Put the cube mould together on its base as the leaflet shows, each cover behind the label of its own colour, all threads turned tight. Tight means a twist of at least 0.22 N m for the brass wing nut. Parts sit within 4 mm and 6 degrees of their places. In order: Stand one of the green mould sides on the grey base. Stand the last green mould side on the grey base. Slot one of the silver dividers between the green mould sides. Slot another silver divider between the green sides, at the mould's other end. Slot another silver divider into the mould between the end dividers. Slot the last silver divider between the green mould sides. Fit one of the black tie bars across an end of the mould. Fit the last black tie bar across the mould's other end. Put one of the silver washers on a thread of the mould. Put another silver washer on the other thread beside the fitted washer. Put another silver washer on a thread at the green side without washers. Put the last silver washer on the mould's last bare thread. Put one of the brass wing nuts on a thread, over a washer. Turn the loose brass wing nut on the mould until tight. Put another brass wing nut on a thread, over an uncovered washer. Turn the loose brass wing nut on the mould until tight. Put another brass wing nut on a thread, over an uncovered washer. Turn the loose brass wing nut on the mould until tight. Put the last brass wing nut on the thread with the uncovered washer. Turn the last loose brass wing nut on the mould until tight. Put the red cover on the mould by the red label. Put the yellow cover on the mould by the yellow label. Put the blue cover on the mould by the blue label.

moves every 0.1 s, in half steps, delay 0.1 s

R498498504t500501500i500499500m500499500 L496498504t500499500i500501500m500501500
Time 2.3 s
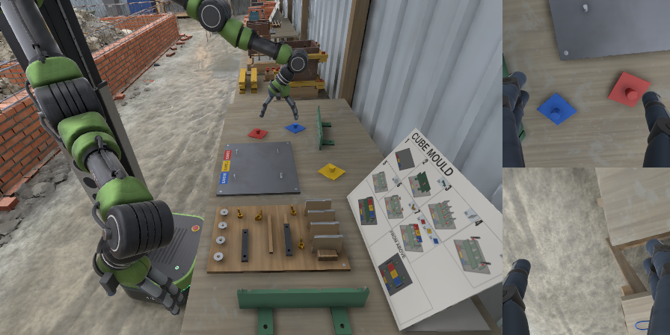C537 R437628316500600500598500479126t500425646i512574647m488574647e403552379 L523627510500600500402500521126t500575645i512426647m488426647e466531523

R500496504502500496500t500509500i500491500m500491500 L498498498498498496500t500491500i500509500m500509500e480532501
R502494506507500488500t500512500i500488500m500488500 L499494490499492490500t500488500i500512500m500512500e450578505
R504492508509500481500t500511500i500489500m500489500 L497492484497488484500t500489500i500511500m500511500
R503492510511500479500t500510499i500490499m500490499 L497490480497488482500t500489500i500511500m500511500
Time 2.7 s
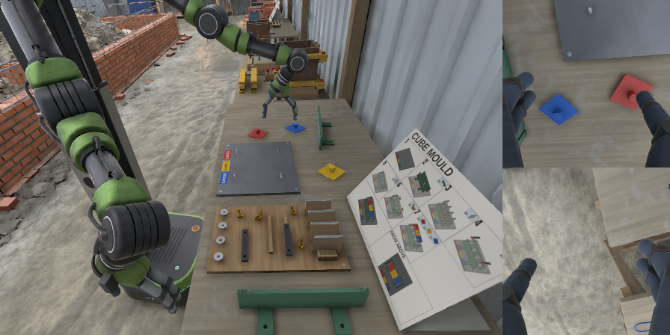C537 R438628317504600502598497479112t500435646i512564647m488564647e402552379 L524627509503600500402503518113t500566646i512436647m488436647e462537523

R504492508511500479500t500511500i500489500m500489500 L501490480497488480500t500489500i500511500m500511500
R506492508511500479500t500511500i500489500m500489500 L503492480495488480500t500489500i500511500m500511500
R511492513510500471500t500512500i500488500m500488500 L506490468495480480500t500489500i500511500m500511500
R521488525511502449500t500511500i500489500m500489500 L514480435495462478500t500489500i500511500m500511500
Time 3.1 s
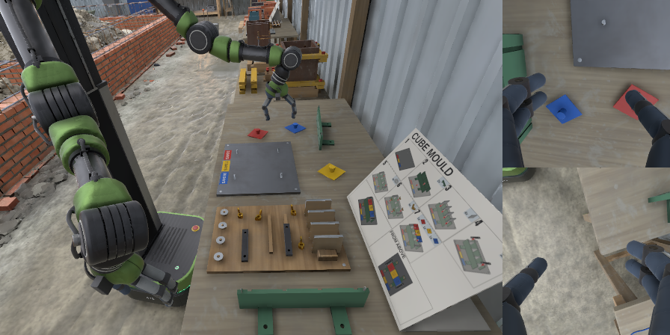C537 R440626319520597510596483478084t500449646i512550647m488550647e397555380 L525626504517599498402517508085t500552646i512450647m488450647e450551524

R534482540504504438500t500511500i500489500m500489500 L520470399491444483500t500489500i500511500m500511500
R545472557481510449500t500511500i500488500m500488500 L519464377476434501500t500489500i500511500m500511500
R558464576466514466500t500512500i500488500m500488500 L516462369463430514500t500489500i500512500m500512500
R568458598465520476500t500512500i500488500m500488500 L512460368459428516500t500488500i500512500m500512500
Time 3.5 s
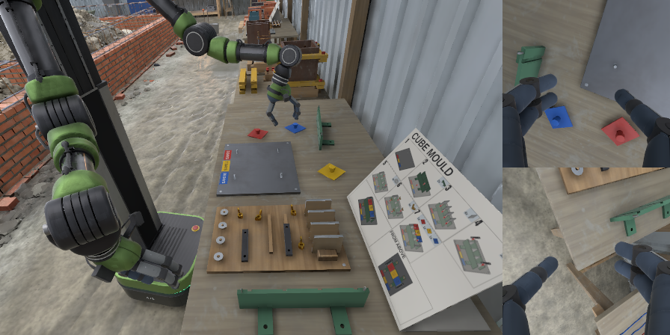C537 R447623325547588505586455476061t500460646i512538647m488538647e390563388 L528621486522597497405521476062t500540646i512461647m488461647e450550519

R574456613477520475500t500503499i500498499m500498499 L504460366465424516500t500498499i500502499m500502499
R567458620494520472500t500513497i500490498m500490498 L494458363473422516500t500487497i500510498m500510498
R559458620510520467500t500502500i500499500m500499500 L484454359479418521500t500495500i500505500m500505500
R551460623522522467500t500514497i500489498m500489498 L476454358483416521500t500487497i500510498m500510498
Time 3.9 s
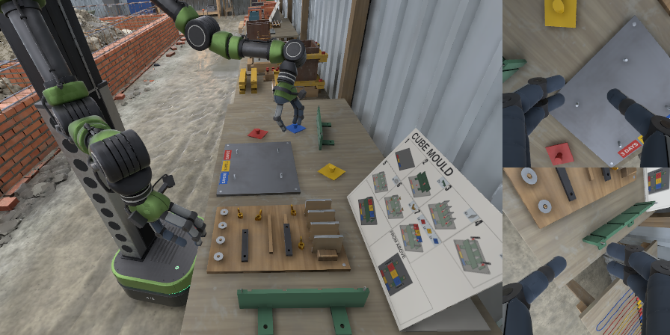C537 R461615347562578488573438470038t500473644i512528646m488528646e381574411 L529613459516598487431501428039t500528644i512472646m488472646e453544511

R547460627530526470500t500499501i500500501m500500501 L468454362485412519500t500501501i500500501m500500501
R540460633536530474500t500498501i500500501m500500501 L460454367487410513500i500499501m500499501
R532460636539534480500 L451454373488408503500
R524458640543540488500 L443454380490408495500
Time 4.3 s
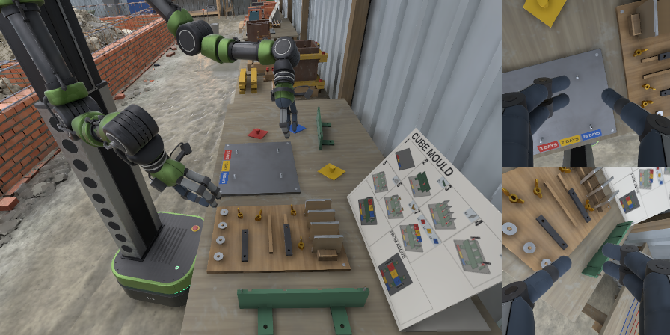C537 R469607370572569490554436446037t500472645i512527647m488527647e374577421 L523605434514598488479491403038t500528645i512473647m488473647e445548503

R516460637542546500500 L440456392490414491500
R508462629541550516500 L445460415492426492500
R503466616537548526500 L457470439494446492500
R500470596527544526500 L476484469496468496500
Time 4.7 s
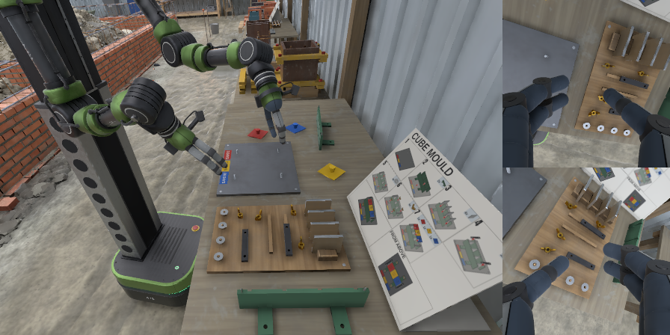C537 R471600393564576487537455419039t500472646i512527647m488527647e371578426 L514598417523597493525487404039t500528645i512472647m488472647e433554496

R498478574515536517500 L491494489
R497488544
R497494520502508502500
hold
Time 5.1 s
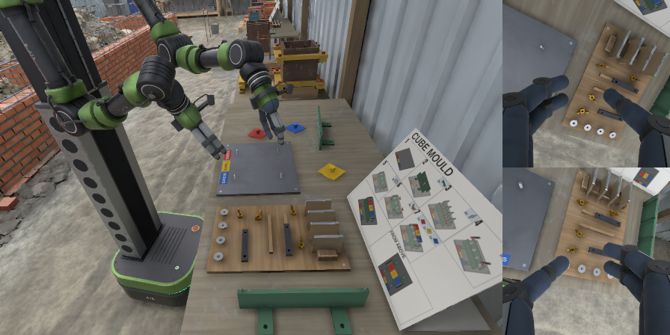C537 R471598402555582482526463411039t500472646i512527647m488527647e370578428 L513597415524597493531486406039t500528645i512472647m488472647e431554496

hold
hold
R498500502
hold
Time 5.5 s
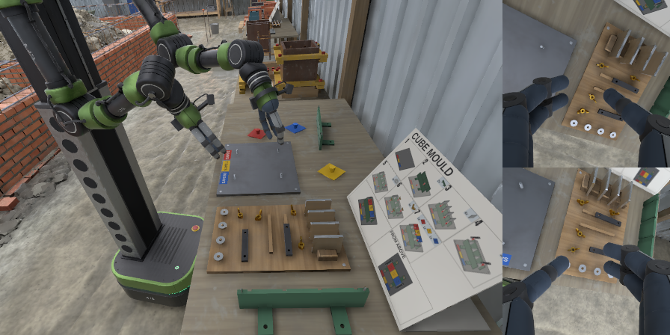C537 R470598402555582482526463411039t500472646i512527647m488527647e370578428 L513597415524597493531486406039t500528645i512472647m488472647e431554496

L498498506
L498498508
hold
L498498504
hold
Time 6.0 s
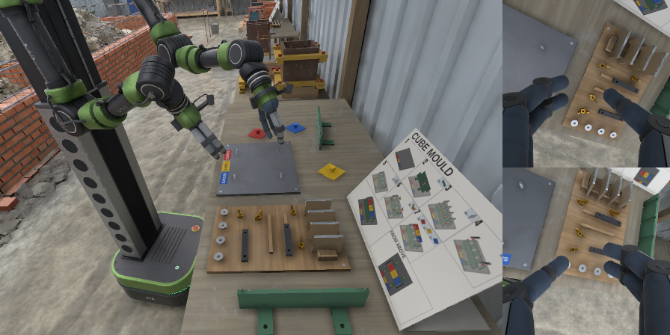C537 R470598402555582482526463411039t500472646i512527647m488527647e370578428 L513597416524597493531486406039t500528645i512472647m488472647e431554496

hold
R498500502 L498500504
R498508502e502510498 L498508504e500508498
R498522504e502524498 L498522504e502522498
R498540504e502540498 L498540504e502538498
R500554504e500548500 L498554502e500546498
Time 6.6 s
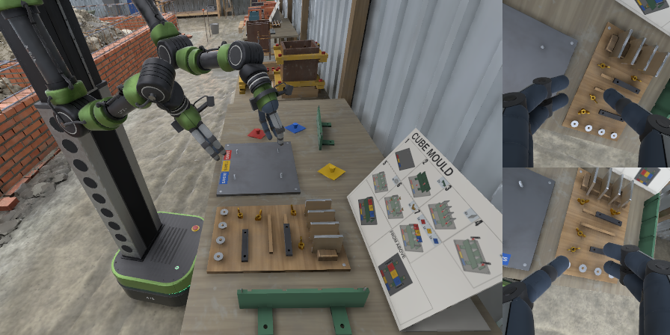C537 R470600402555582482526463411039t500472646i512527647m488527647e370580428 L512599416524597493531486406039t500528645i512472647m488472647e431556496

R500560502e500550500 L498560502e500550498
R500556502e500550500 L498556502e500548498
R498550502e502550500 L498548502e502548498
R498548502e502550498 L498548504e502548498
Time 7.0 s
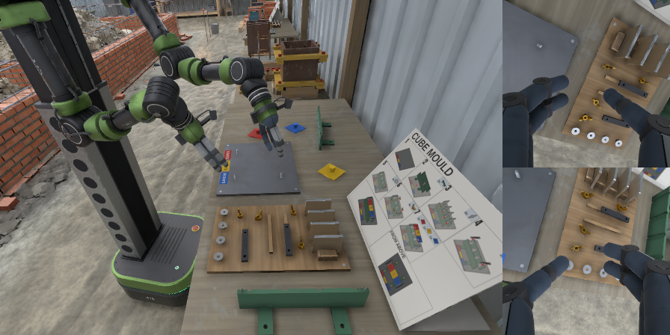C537 R470610402555582482526463411039t500472646i512527647m488527647e370588428 L512610416524597493531486406039t500528645i512472647m488472647e431565496

R498546502e502550498 L500546504e502548498
R498546502e502550498 L500546504e502548498
R498548502e502550498 L500548502e502548498
R498548504e502550498 L498548502e502548498
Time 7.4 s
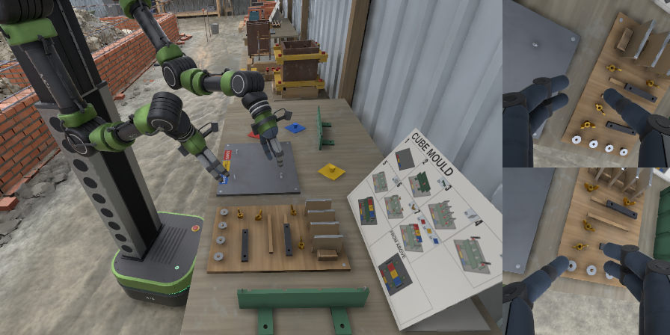C537 R470620402555582482526463411039t500472646i512527647m488527647e370600428 L512619416524597493530486406039t500528645i512472647m488472647e431576496

R498542504e504550498 L498542502e502548498
R500528504e506542496 L498526502e502540498
hold
R500500502
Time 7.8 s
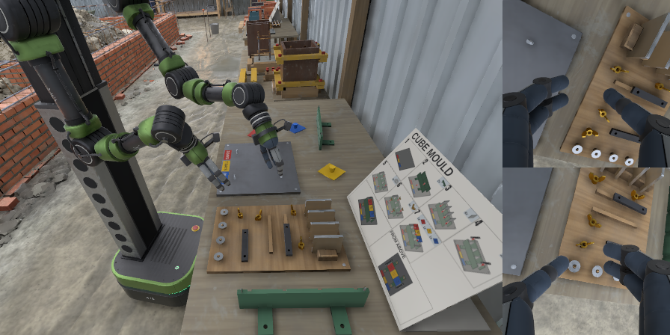C537 R470627402555582482526463411039t500472646i512527647m488527647e370607428 L512626416524597493531486406039t500528645i512472647m488472647e431584496

R498498502
hold
hold
B502500499
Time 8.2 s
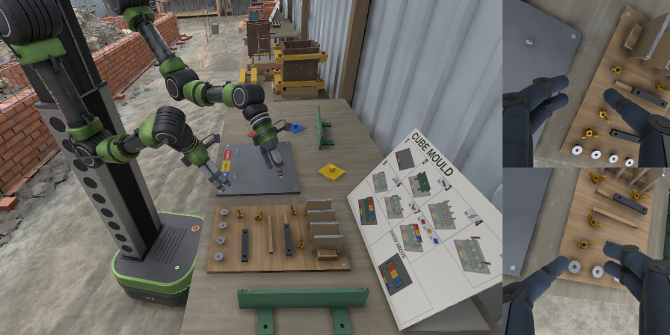C537 R470627402555582482526463411039t500472646i512527647m488527647e370607428 L512626416524597493531486406039t500528645i512472647m488472647e431584496

B507498495
B515496490
B525493484
B533491479
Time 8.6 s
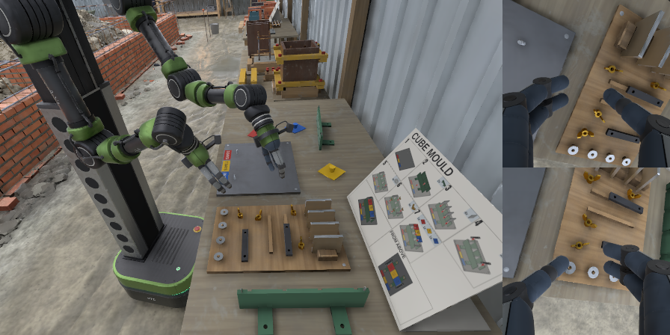C537 R472627399555581481524463411039t500472646i512527647m488527647e372607426 L514626412524597492529485405039t500528645i512472647m488472647e434583493

B540489474
B545488471
B549486468
B552485466
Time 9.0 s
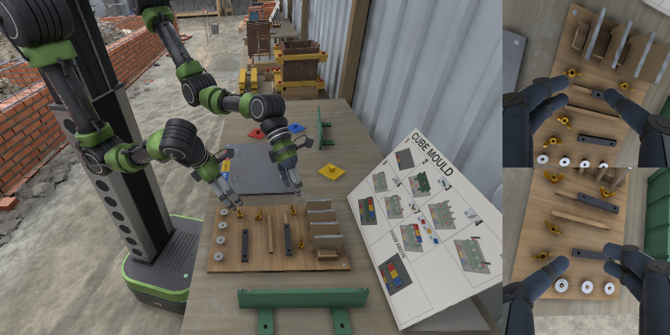C537 R483627377553582476516463409039t500472646i512527647m488527647e386607414 L526627386523597490520486403039t500528645i512472647m488472647e454583475

B554484464
B555484464
B553485465
B551486467
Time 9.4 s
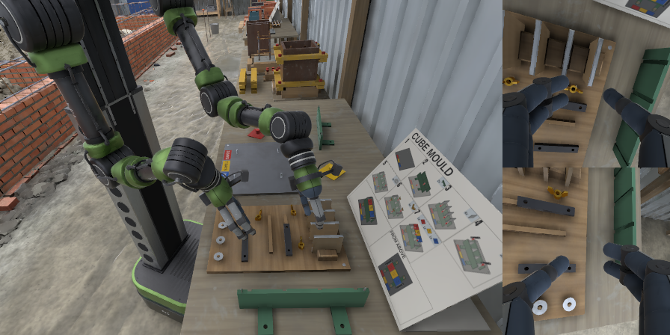C537 R491627352550582471506463407039t500472646i512527647m488527647e399607399 L535627357522597488509486401039t500528645i512472647m488472647e473584452

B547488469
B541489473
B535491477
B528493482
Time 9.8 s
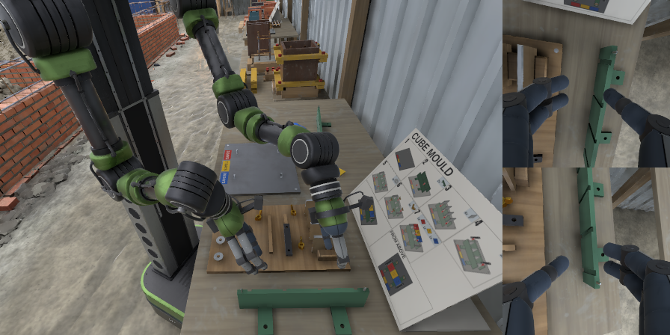C537 R496628332547582467499463407039t500472646i512527647m488527647e408607387 L540627332521597487501486401039t500528645i512472647m488472647e486584434

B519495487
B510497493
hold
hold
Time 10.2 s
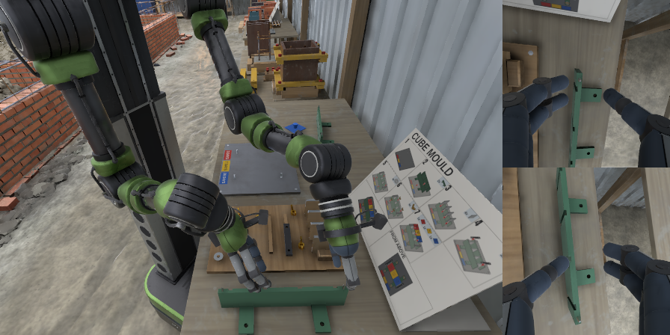C537 R497627326546582466496463407039t500472646i512527647m488527647e410607383 L541627325521597486498486401039t500528645i512472647m488472647e489584428

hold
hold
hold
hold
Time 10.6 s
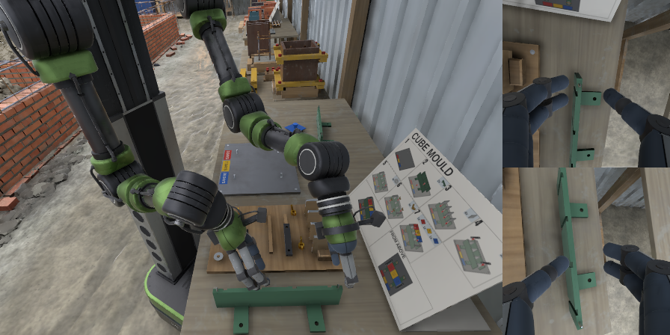C537 R497627327546582465496463407039t500472646i512527647m488527647e410607383 L541626326521597486498486401039t500528645i512472647m488472647e490584428

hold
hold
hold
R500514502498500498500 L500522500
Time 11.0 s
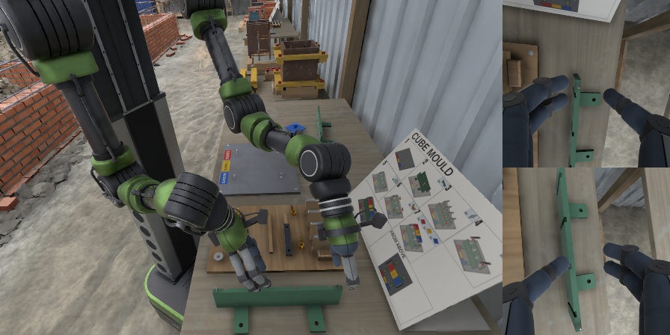C537 R497627326546582465496463407039t500472646i512527647m488527647e410607383 L541627326521597486499486401039t500528645i512472647m488472647e490584428

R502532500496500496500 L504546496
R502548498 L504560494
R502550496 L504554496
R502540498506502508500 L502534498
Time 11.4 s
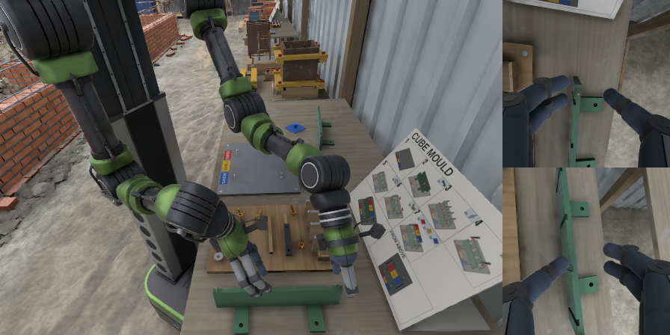C537 R497633326548580464496462408039t500472646i512527647m488527647e409607384 L542634325520597486499486401039t500528645i512472647m488472647e490583427

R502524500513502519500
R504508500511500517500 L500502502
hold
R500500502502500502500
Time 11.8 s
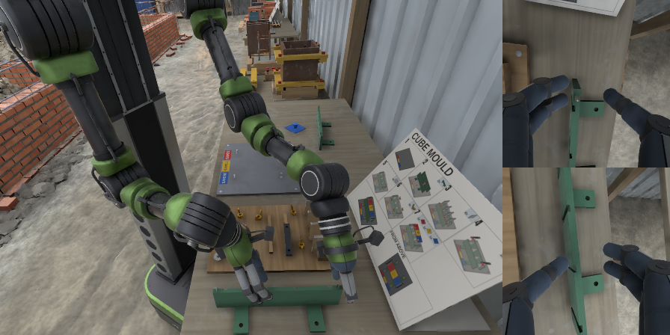C537 R498638325541586469498467406039t500472646i512527647m488527647e412607382 L542638324521597486499486401039t500528645i512472647m488472647e490582427

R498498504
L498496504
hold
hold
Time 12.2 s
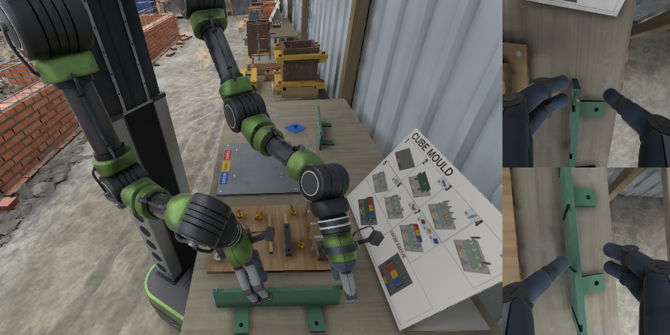C537 R498638325540586469498467406039t500472646i512527647m488527647e412607381 L542638324521597486499486401039t500528645i512472647m488472647e490583427

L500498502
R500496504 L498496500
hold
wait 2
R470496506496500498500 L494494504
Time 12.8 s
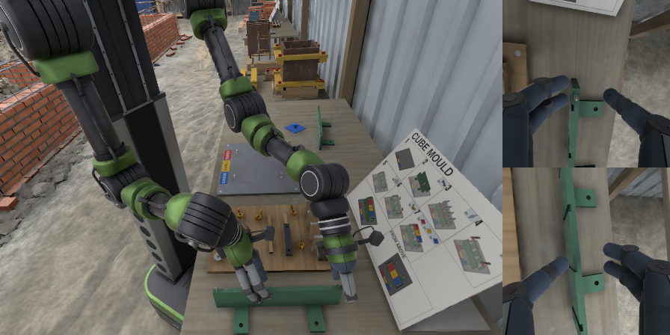C537 R498638326540586469498467406039t500472646i512527647m488527647e412607381 L542638324521597486499486401039t500528645i512472647m488472647e490582426

R441492511494498496500 L484490507
R427492512494498494500 L459492510
R433494512 L437496512
R451500507500500502500 L429504514
